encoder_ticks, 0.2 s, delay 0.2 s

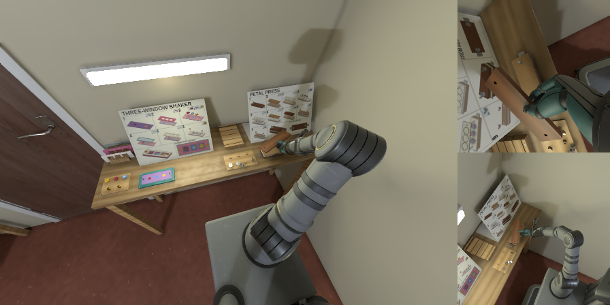R joints 66 28 23 119 64 15 49, 463 -259 931, 93 20 -31, -23 -35 -91, 5, tips 13 30 105, 17 48 105, 4 48 105. Torso joints 578. Base. Camera 12 138 1543, 59 -16 -79, -26 -96 0
2798,2372,2313,3399,2782,2218,2611,5,13,30,105,17,48,105,4,48,105,578,0,0,2048

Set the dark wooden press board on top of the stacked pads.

2737,2426,2237,3350,2788,2229,2797,0,14,43,100,18,41,102,4,43,103,578,0,0,2048
